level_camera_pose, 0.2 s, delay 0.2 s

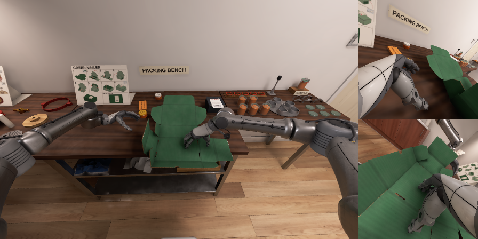R 101 587 447, -3 100 2, -100 -3 -3, 104, tips 9 -9 133, 25 112 135, 6 113 136, -12 114 131. L -279 544 592, 85 52 -14, -17 1 -99, 91, tips 10 3 134, 25 -104 135, 6 -104 136, -11 -105 131. Base. Camera 1384, 0 66 75, 100 0 0
R525647362497600502400497497104t500500500i500500500m500500500r500500500 L430636398585552486483501401091t500500500i500500500m500500500r500500500 B500500500

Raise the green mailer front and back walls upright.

R525650361499600500400499498102t501503501m499501501 L444641400590544495494500400091t500500501i500501500
